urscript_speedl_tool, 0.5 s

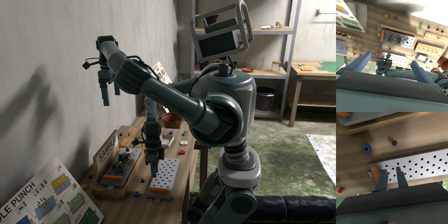R -74 705 962, 0 100 0, 16 0 99, 24. L -232 373 1010, 0 100 0, 18 0 98, 110. Base. Camera 781, -1 40 92, 100 2 0

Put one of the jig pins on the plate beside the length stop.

speedl(in_tool([0.111, 0.245, -0.007, 0.02, -0.01, -0.12]), a=5) # right
rq_move(200) # right
speedl(in_tool([0.000, 0.000, 0.000, 0.00, 0.00, 0.00]), a=5) # left
rq_move(0) # left
set_base([0.000, 0.000, 0.000])
